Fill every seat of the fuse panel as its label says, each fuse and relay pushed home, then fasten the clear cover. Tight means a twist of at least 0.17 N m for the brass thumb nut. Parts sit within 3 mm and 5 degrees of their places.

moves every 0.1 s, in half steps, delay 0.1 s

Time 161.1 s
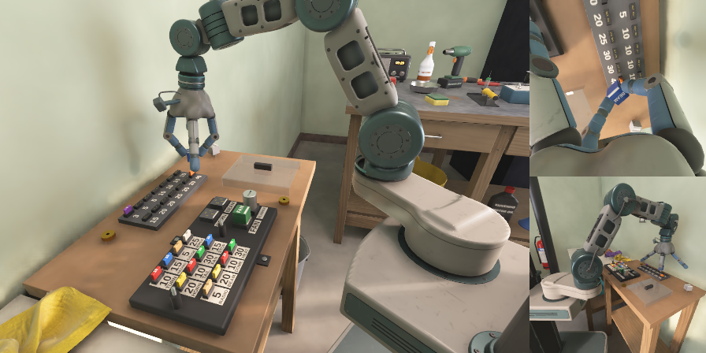C530 R455573410486599497467499594160t500374636i521500656m500627635r479500656e530493389

R565502389498408498500
R562506394498412498500
R552514411500426498500
R538520431500444498500
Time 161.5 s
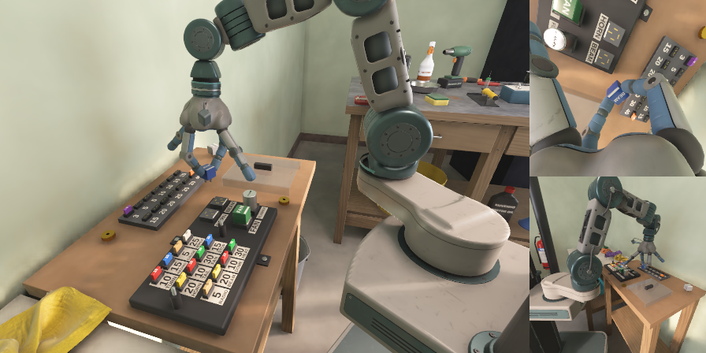C530 R468573387492599489416499555160t500374636i521500656m500627635r479500656e541488383

R522522461498468498500
R509520487
R502512500
hold
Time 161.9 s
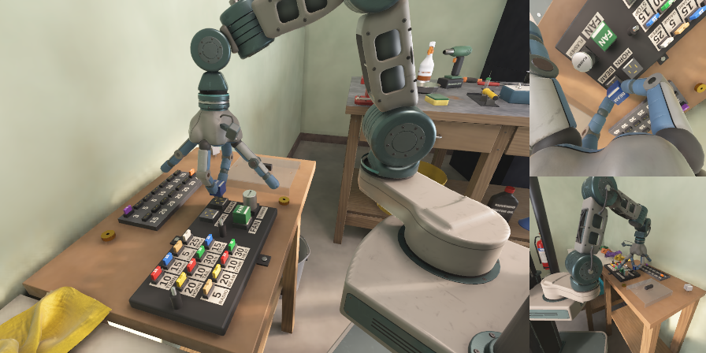C530 R474577378495599487405499531160t500374636i521500656m500627635r479500656e543487381

hold
R500504500504500500500
R498508498506500501500
R498510498506500501500
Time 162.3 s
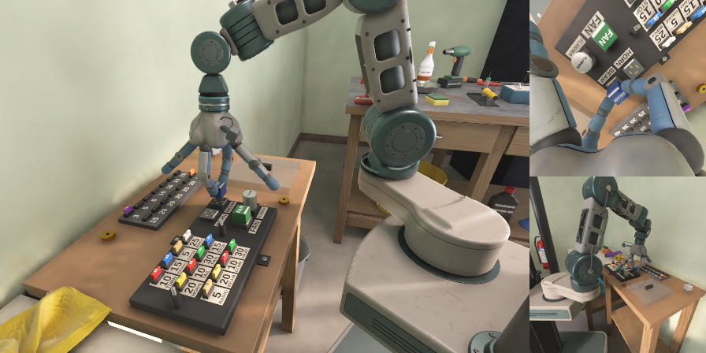C530 R474578378496599488405500531160t500374636i521500656m500627635r479500656e543487381

R500512500
R502516500
R500518500
R500520500
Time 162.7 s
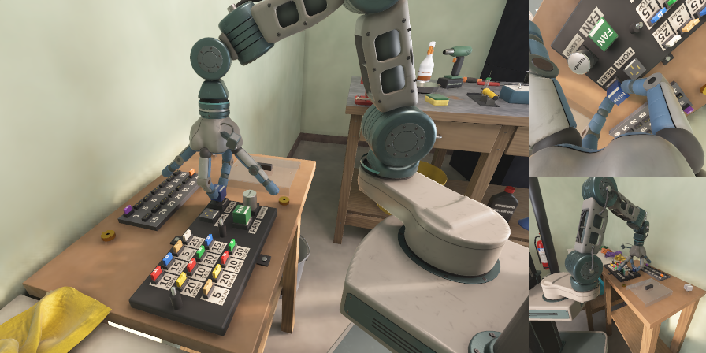C530 R474580378495599490405498531160t500374636i521500656m500627635r479500656e543487380

R500524500
R500528500
R500530500
R502528498
